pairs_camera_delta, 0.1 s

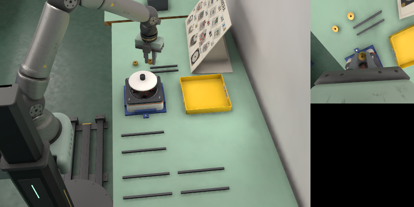R -21 -184 1513, 3 67 74, 95 21 -22, 22. Base. Camera 1912, -3 -68 -74

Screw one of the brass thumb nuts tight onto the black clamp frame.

position x=+16 y=+6 z=-37 rotation rx=-0.4 ry=-8.8 rz=-9.6 grip=-22 | base forward=+0 left=+0 turn_left=+0.0
